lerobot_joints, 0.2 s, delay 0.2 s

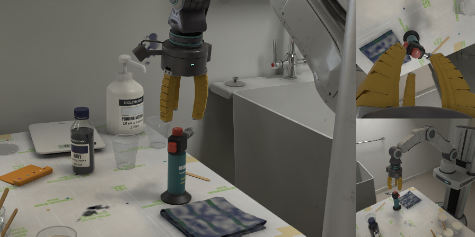R joints -2 47 68 58 98, 614 22 189, 13 0 -99, 99 -11 12, 51. Torso joints 508. Camera -403 509 555, 86 -41 -32, -42 -91 2
{"j1.pos": -2.2, "j2.pos": 46.7, "j3.pos": 68.2, "j4.pos": 57.9, "j5.pos": 98.3, "grip.pos": 51, "t1.pos": 507.7}

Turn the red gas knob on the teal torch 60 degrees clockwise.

{"j1.pos": -2.3, "j2.pos": 56.6, "j3.pos": 54.3, "j4.pos": 69.0, "j5.pos": 98.4, "grip.pos": 50, "t1.pos": 507.7}
